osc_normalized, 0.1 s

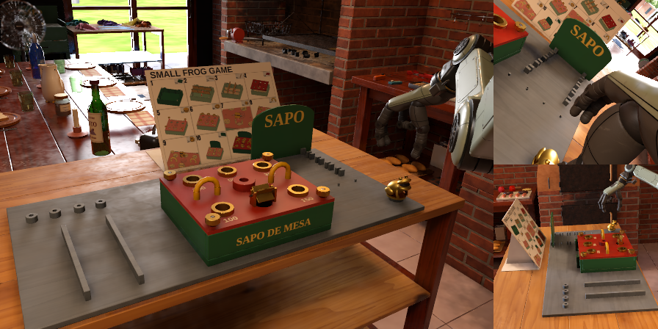R 725 -335 160, 2 -1 -100, 95 32 2, 71, tips 19 11 149, 31 101 150, 8 101 150, -14 48 80. Base. Camera -118 308 522, 88 -27 -39, -28 -96 3

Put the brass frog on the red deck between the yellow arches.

[-0.001, -0.038, -0.060, 0.000, 0.004, -0.040, -0.24, 0.000, 0.000, 0.000, 0.000, 0.000, 0.000, 0.000, 0.000, 0.000, 0.000, 0.000, 0.000, 0.000, 0.000, 0.000]
